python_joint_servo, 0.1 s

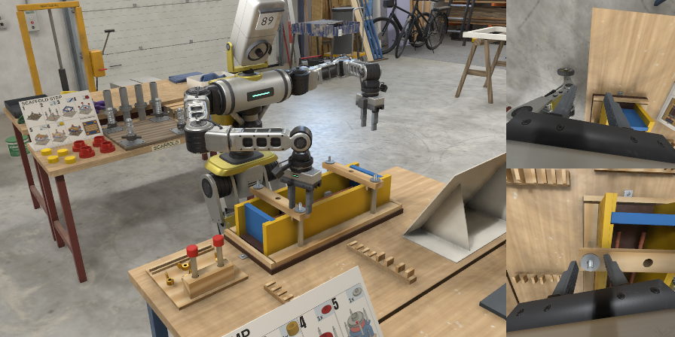R joints 84 32 -86 79 -95 91 122, 522 -169 968, 0 -2 -100, -97 -26 1, 48. L joints 85 102 -77 130 -84 96 110, 268 399 1031, 0 0 -100, 99 -15 0, 50. Torso joints 447. Base. Camera 1447 -955 1604, -76 52 -39, 58 82 -5
right.servo_j([1.473, 0.556, -1.497, 1.380, -1.667, 1.591, 2.132])
right.gripper.move(0.048)
left.servo_j([1.488, 1.786, -1.345, 2.270, -1.464, 1.668, 1.913])
left.gripper.move(0.050)
torso.move(0.447)
base.move(0.000, 0.000, 0.000)

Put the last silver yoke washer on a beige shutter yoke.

right.servo_j([1.481, 0.556, -1.495, 1.381, -1.662, 1.600, 2.134])
